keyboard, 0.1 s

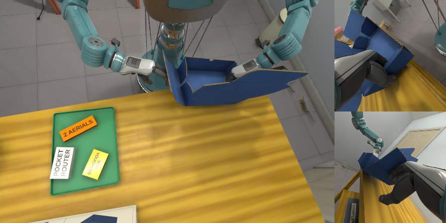R 32 530 294, 57 81 -14, 79 -59 -19, 60, tips 15 9 124, 21 84 125, 4 84 125. L 360 605 337, 8 97 -21, 98 -4 18, 6, tips 15 -37 123, 21 -58 124, 4 -59 122. Base. Camera 1449, 12 94 32, 99 -12 0

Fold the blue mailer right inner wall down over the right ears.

R> d13 r4 w2 q1 j2 L> x6 thumb 0 -1 0
